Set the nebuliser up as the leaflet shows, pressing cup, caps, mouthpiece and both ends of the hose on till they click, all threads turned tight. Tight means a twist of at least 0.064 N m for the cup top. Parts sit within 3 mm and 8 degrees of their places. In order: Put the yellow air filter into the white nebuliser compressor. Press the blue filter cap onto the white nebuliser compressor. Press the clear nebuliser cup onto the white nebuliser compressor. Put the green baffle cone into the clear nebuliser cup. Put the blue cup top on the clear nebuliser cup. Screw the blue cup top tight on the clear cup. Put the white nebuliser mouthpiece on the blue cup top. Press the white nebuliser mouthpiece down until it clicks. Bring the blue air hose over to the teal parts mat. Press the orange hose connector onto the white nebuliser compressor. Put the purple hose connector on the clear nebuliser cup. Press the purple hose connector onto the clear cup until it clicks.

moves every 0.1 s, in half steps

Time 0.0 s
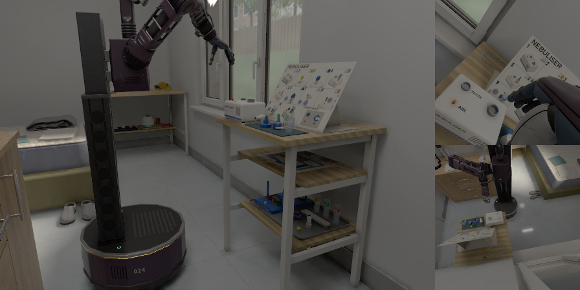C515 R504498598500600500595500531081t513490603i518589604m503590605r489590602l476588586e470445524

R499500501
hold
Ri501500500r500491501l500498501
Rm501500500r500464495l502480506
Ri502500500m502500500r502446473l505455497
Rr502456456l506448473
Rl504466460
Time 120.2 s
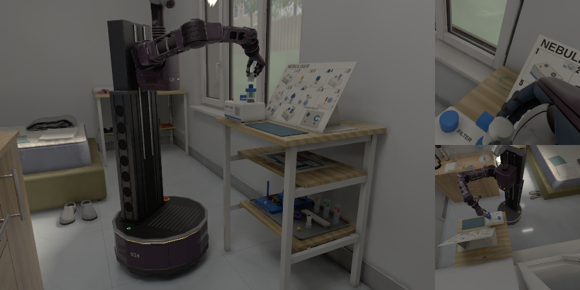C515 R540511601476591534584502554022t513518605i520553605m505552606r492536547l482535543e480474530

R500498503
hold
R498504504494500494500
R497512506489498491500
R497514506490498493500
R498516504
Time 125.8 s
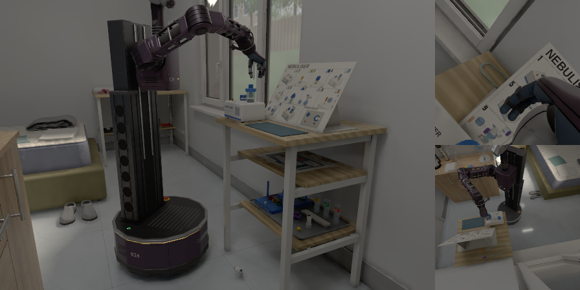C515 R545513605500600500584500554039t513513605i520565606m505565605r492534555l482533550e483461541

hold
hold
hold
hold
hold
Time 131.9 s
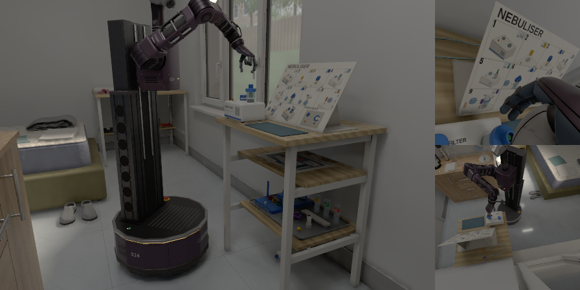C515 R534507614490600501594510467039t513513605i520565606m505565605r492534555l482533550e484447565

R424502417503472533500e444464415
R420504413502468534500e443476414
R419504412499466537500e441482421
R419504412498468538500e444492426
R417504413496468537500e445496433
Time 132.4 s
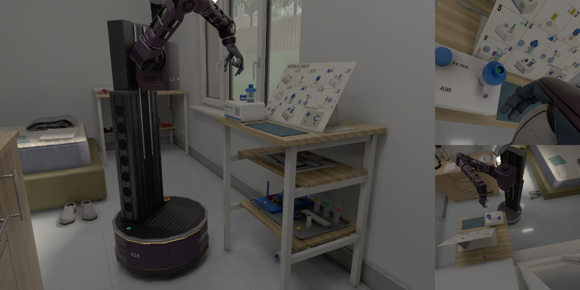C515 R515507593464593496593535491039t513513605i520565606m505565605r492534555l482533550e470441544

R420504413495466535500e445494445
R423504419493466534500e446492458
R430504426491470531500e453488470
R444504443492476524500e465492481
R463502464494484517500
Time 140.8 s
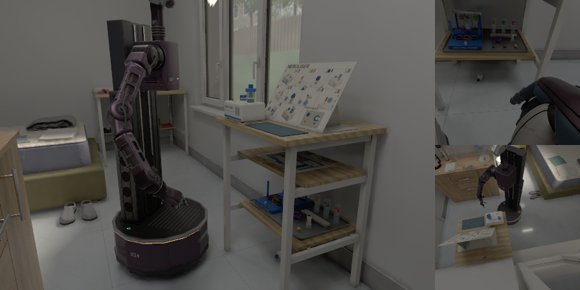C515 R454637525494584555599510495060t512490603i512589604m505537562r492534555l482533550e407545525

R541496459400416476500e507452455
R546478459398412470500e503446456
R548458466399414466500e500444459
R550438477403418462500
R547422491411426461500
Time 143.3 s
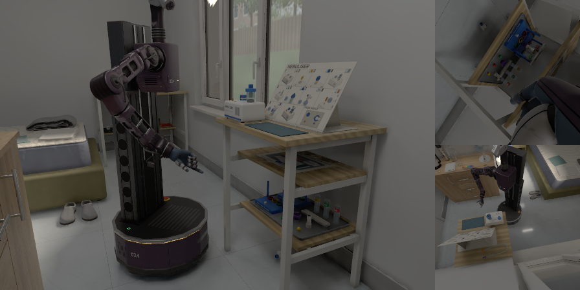C515 R476601518569537438551536578060t512490603i512589604m505537562r492534555l482533550e404518507

R501540501e500542500
R501550501e501550501
R501554501e503552503
R501550501e503550503
R500546500e501544501
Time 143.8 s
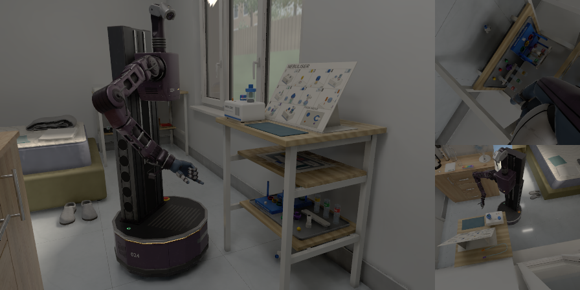C515 R476613518569537438551536578060t512490603i512589604m505537562r492534555l482533550e405530507

R500538500e500540500
R501540501e500542500
R501540501e500542500
R499540501e500540500
R499538501e500538500
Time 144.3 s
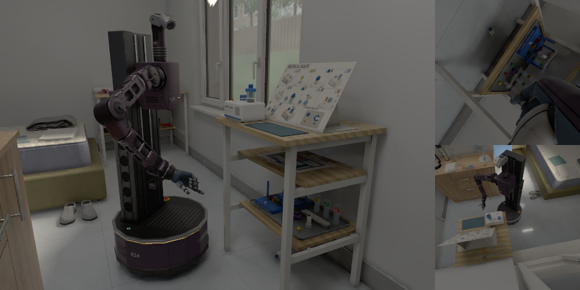C515 R476623518569537438551536578060t512490603i512589604m505537562r492534555l482533550e405541508

R501536501e500538500
R501536501e500538500
R501538501e500538500
R500536500e500538500
R501536501e500538500
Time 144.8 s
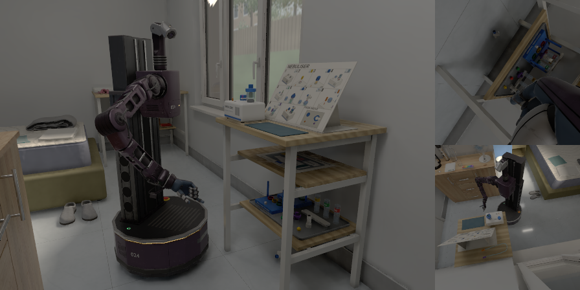C515 R476633518569537438551536578060t512490603i512589604m505537562r492534555l482533550e405550508

R501538501e500538500
R501540501e500540500
R500540500e500540500
R499538501e500538500
R499536501e500538500
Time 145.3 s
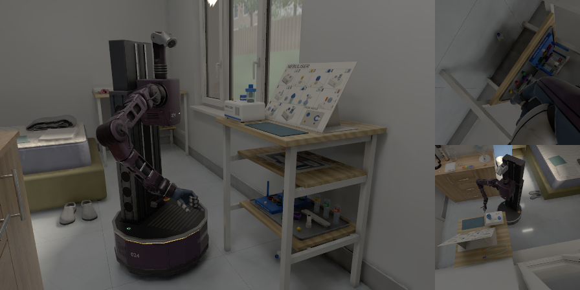C515 R476643518569537438551536578060t512490603i512589604m505537562r492534555l482533550e405560508

R501536501e499538499
R501540501e500542500
R501542501e500542500
R500542500e500544500
R500542500e500544500
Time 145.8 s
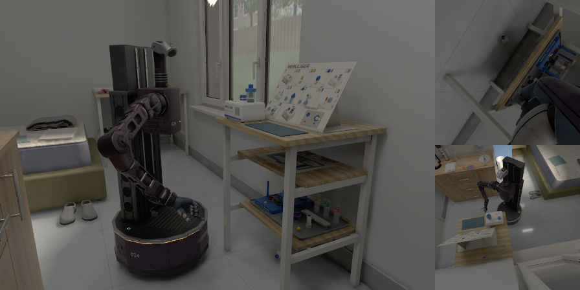C515 R476653518569537438551536578060t512490603i512589604m505537562r492534555l482533550e405571507

R500542500e500544500
R501542501e500542500
R501538501e500540500
R501532501e499534499
R500520500e497524497
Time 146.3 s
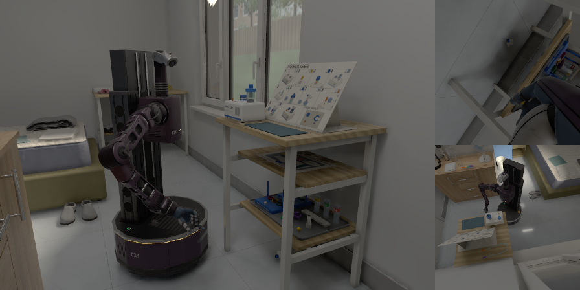C515 R476662518569537438551536578060t512490603i512589604m505537562r492534555l482533550e404581507

R499510501
hold
hold
hold
hold
R501502501
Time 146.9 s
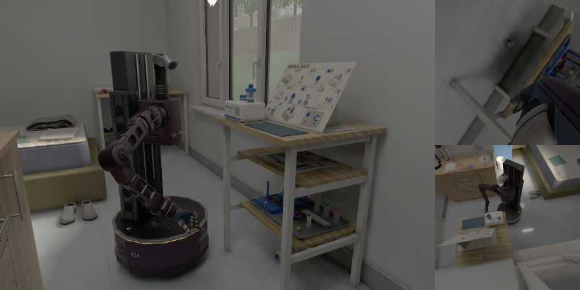C515 R476664518569537438551536578060t512490603i512589604m505537562r492534555l482533550e404582507

R501506501e500508500
R501514501e500514500
R500522500e500524500
R500532500e500532500
R500542500e500542500
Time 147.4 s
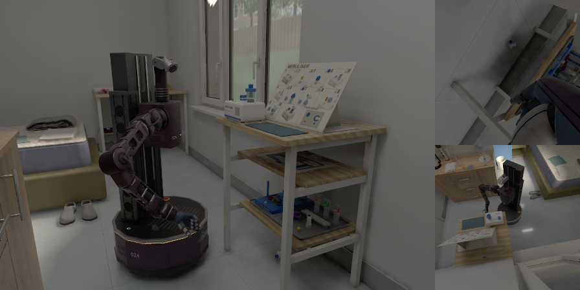C515 R476669518569537438551536578060t512490603i512589604m505537562r492534555l482533550e404587507

R501550501e501550501
R501556501e503556503
R501554501e503552503
R500544500e501544501
R500536500e500538500
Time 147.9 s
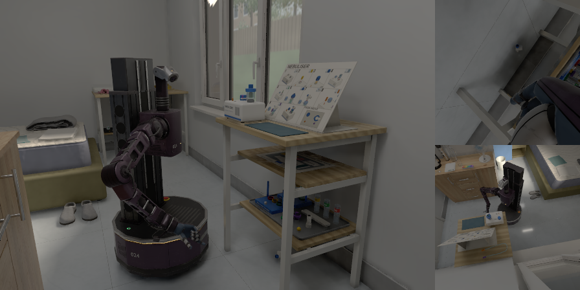C515 R476681518569537438551536578060t512490603i512589604m505537562r492534555l482533550e405599508

R500536500e499538499
R500540500e499542499
R500548500e500548500
R500548500e500548500
R501546501e500548500
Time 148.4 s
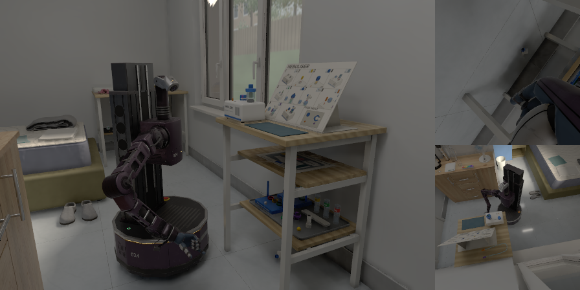C515 R476693518569537438551536578060t512490603i512589604m505537562r492534555l482533550e405610507

R501544501e500546500
R500544500e500546500
R500546500e500546500
R500546500e500548500
R499548501e500548500
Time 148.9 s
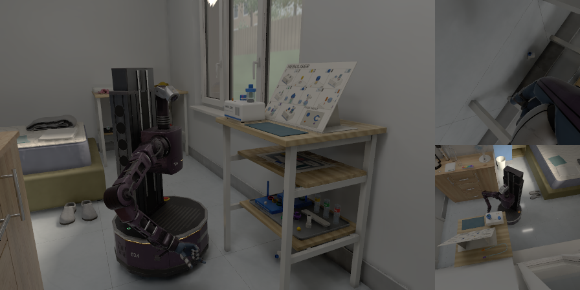C515 R476703518569537438551536578060t512490603i512589604m505537562r492534555l482533550e405622507

R499546501e500548500
R500548500e501550501
R501544501e500546500
R501544501e500546500
R500546500e500548500
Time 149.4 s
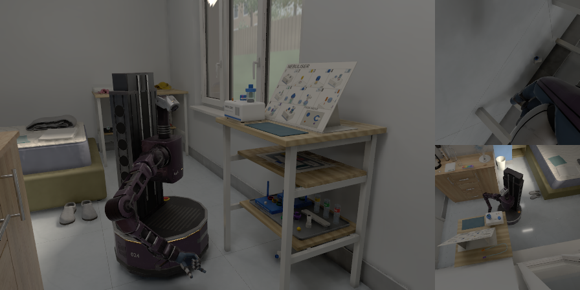C515 R476716519569537438551536578060t512490603i512589604m505537562r492534555l482533550e405634507

R500548500e501548501
R500542500e500542500
R500540500e500542500
R500540500e500542500
R500538500e500540500
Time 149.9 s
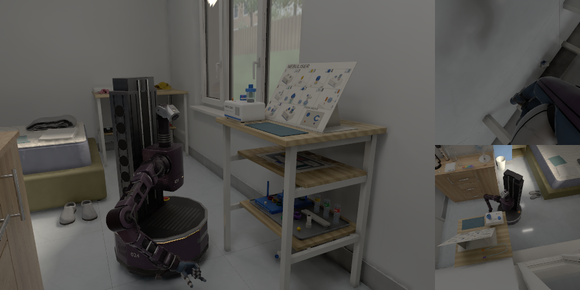C515 R476727518569537438551536578060t512490603i512589604m505537562r492534555l482533550e404645507

R500528500e497532497
R500518500e497522497
R501510501
hold
hold
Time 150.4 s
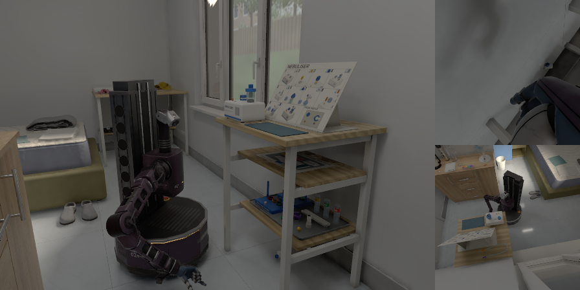C515 R476732518569537438551536578060t512490603i512589604m505537562r492534555l482533550e404650507

hold
hold
B500500504
B500499514
B501497526
R500500500 B501496537
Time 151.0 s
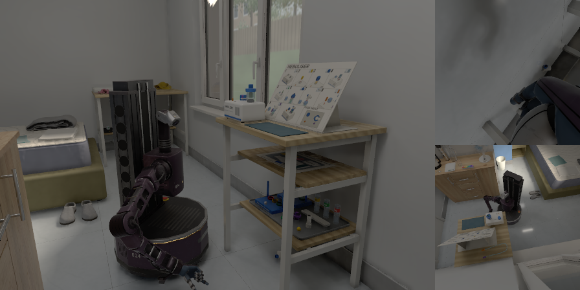C515 R480732520571537441548536580060t512490603i512589604m505537562r492534555l482533550e409650506

B502495547
B502494556
B502493564
B503493571
B503492575
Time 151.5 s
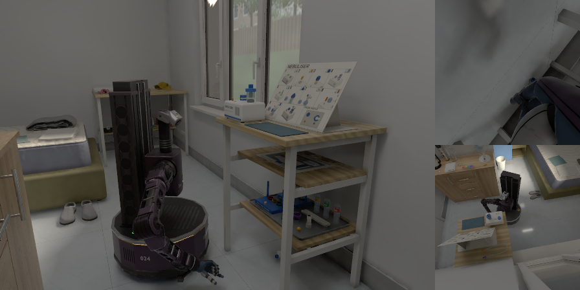C515 R501732532582537457530536588060t512490603i512589604m505537562r492534555l482533550e434650503

B503492579
B503492580
B503492579
B503492576
B502492572
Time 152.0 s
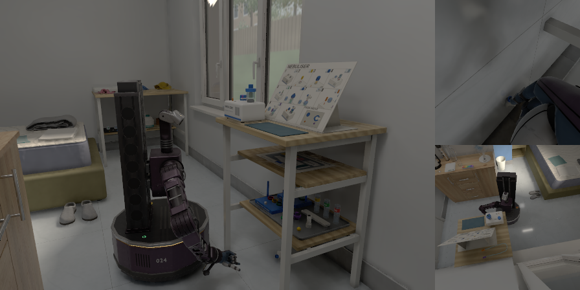C515 R524732555591537483503536593060t512490603i512589604m505537562r492534555l482533550e468650508

B502493567
B502494560
B502495551
B502496542
B501497531
